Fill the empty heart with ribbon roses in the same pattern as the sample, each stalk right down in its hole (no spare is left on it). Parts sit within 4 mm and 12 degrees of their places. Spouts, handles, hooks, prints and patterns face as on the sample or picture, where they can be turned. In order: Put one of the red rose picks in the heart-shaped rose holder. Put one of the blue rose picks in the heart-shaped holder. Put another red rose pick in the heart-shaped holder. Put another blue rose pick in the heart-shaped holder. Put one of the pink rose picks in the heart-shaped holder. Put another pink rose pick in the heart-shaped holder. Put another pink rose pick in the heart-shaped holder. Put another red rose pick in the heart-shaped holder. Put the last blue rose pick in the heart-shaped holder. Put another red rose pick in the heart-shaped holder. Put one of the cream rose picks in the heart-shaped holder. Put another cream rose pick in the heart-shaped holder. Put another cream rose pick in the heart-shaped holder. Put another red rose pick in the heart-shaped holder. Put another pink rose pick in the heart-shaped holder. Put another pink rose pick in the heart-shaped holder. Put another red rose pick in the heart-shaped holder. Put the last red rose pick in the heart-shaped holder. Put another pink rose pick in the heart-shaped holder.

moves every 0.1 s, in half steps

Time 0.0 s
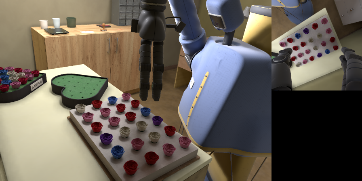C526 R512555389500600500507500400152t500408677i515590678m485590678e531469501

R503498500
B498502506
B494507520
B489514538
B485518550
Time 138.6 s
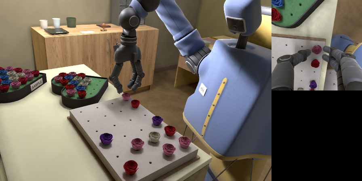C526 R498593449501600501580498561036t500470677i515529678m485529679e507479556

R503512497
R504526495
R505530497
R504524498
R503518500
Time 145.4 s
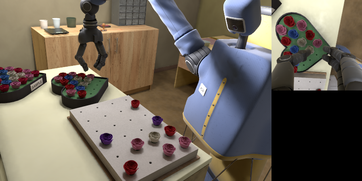C526 R458587487502600502579497561036t500470677i515528678m485529678e512484580

R557476415500496500500e495482449
R560492412e489488447
R562498409498498499500e486490447
R562498409498496499500
R561498408
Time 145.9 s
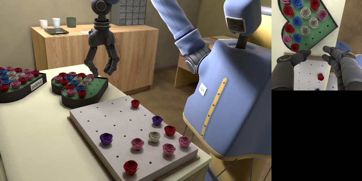C526 R473584464502600502577497563036t500470677i515528678m485529678e510479565

R561498408498496499500
R560498409e490494437
R560500409498498499500e492494434
R562500409498496499500e492496431
R562500409e492498428
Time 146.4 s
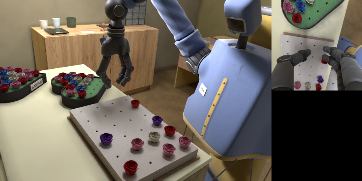C526 R489584439502600503575497566036t500470677i515528678m485529678e508476545

R561498408497498500500e493498427
R560498409498498499500e496500427
R561498410498496499500e498502423
R561500410e502502422
R561498410498496499500
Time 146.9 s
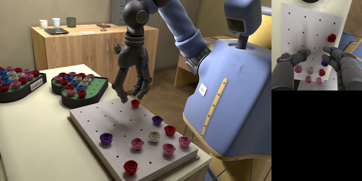C526 R505584414502600503574497567036t500470677i515528678m485529678e509475522

R560498409
R560500409497498500500
R561500410497498500500e518504416
R561502410500496500500
R561504410
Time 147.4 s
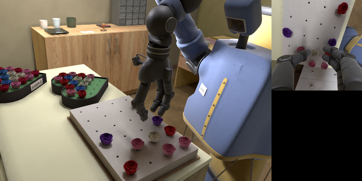C526 R521584390502600503572497570036t500470677i515528678m485529678e515475498

R557516415498496499500
R551526426
R537532445497498500500
R523534469497496500500e500518466
R511526486e496512483
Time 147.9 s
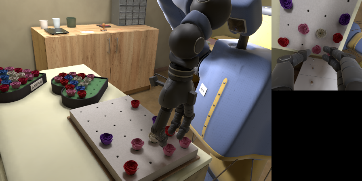C526 R532592372502600503570497572036t500470677i515528678m485529678e518480480

Re492508494
hold
hold
R502498501500500500500
hold
hold
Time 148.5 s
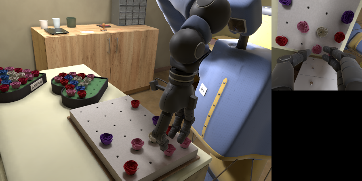C526 R532593372502600502569497572036t500470677i515528678m485529678e517480479

R502508501
R502518501
R502524501
R502524501
R503520500
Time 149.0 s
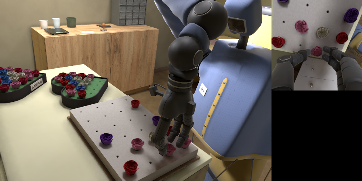C526 R532598372502600502569497572036t500470677i515528678m485529678e515483478

R503514500
R502506501
hold
hold
hold
Rt500506500i500495500m500494500
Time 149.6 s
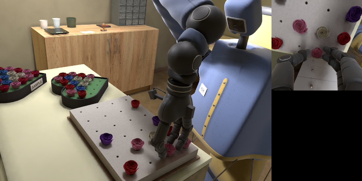C526 R532600372502600502569497572036t500470677i515528678m485529678e514484478

hold
Rt500506500i500495500m500494500
Rt500502499i500499500m500498499
Rt500505498i500498499m500496498
Rt500508497i500496498m500494498
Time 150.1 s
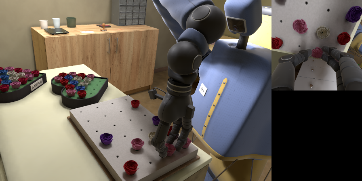C526 R532600372502600502569497572029t500474677i515525678m485525678e514484478

Rt500509497i500494498m500493498
hold
R503494500
R503484500
R503468500m500493498
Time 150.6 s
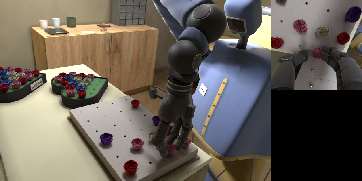C526 R532599372502600502569497572028t500475677i515525678m485525678e515483478

R503454500
R496444507500498500500
R488436521499494502500
R476436542500494500500e518464554
R461446563500494500500
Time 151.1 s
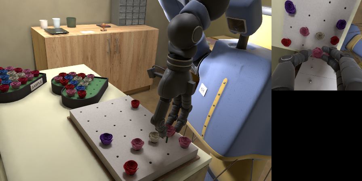C526 R529584377502600501567498574028t500475677i515525678m485525678e519476487

R451462579502492501500
R447480586502492501500
R447492586500492500500
R447498586501494498500
R447498586503494500500e492492576
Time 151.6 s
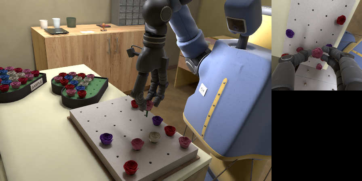C526 R515579400502600501562498579028t500475677i515525678m485525678e515472511

R446498585502492501500
R447496586502492501500
R446496588502494501500
R446498585502494501500e503498572
R447498583502492501500
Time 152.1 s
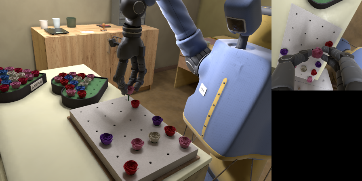C526 R500579424502600501556498583028t500475677i515525678m485525678e513471533

R448496584502492501500
R447496586502492501500
R446498588503492503500e509502564
R447498586503494503500e512500561
R448496584502494501500e512502561
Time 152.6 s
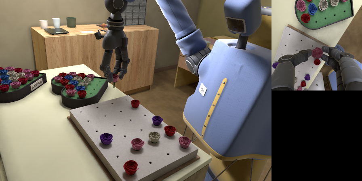C526 R485579448501600501550498587028t500475677i515525678m485525678e515472553

R446496585502492501500e510506560
R444498586502492501500e511508556
R447498586502494501500
R451504581502494501500
R454514571502492501500
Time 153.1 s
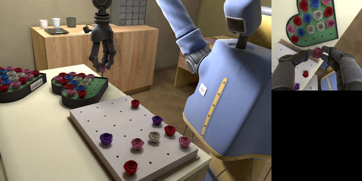C526 R470580472501600501544499590028t500475677i515525678m485525678e518475571

R465522554503492503500
R480524533503492503500e475528524
R491518514e469532519
hold
hold
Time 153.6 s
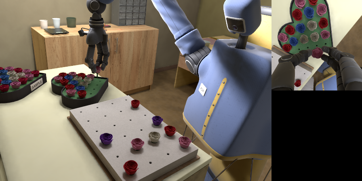C526 R464586481501600502539498592028t500475677i515525678m485525678e513481577

R504496498
hold
R501508498
R501524498500498500500
R503532497
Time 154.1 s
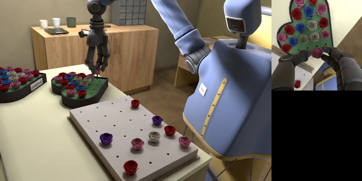C526 R464588481500600502539498592028t500475677i515525678m485525678e512482577

R504530498
R504526498
R504522498
R501524498
R501526498
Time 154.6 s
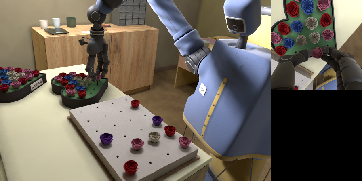C526 R464596481500600502538498592028t500475677i515525678m485525678e508486577

R501524498
R501518498
R501510498e494506501
Re499502502
R504498498
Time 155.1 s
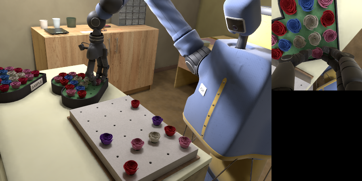C526 R464601480500600502538498592028t500475677i515525678m485525678e506487577

hold
hold
Rt500504499i500497499m500496499
Rt500501500i500499500m500499500
Rt500498500i500502500m500502500
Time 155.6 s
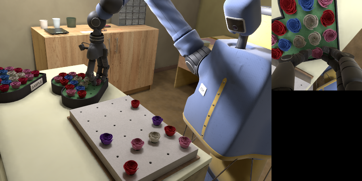C526 R464601480500600502538498592029t500474677i515525678m485525678e506488577

R501496498t500497500i500503500m500503500
Ri500503500m500503500
hold
R503498500t500498500
hold
R503492500
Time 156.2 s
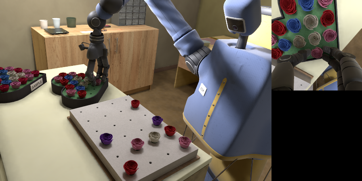C526 R464601481500600502538498592036t500470677i515528678m485529678e506488577

R501484498
R501474498
R503462497
R513454487500502500500
R531450471500506500500e520476482
